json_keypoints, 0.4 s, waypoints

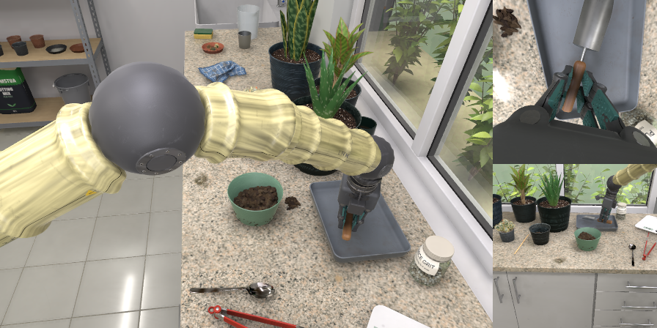R 724 -813 925, 19 4 -98, 14 -99 -1, 19. Camera 74 -835 1603, 69 32 -65, 42 -91 0
{"arm": {"points": [701.5, -817.5, 1042.5, 720.9, -793.6, 925.0, 726.4, -832.0, 924.5]}}

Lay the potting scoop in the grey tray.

{"arm": {"points": [702.1, -822.2, 1012.3, 725.0, -807.9, 894.9, 727.8, -827.7, 894.7]}}
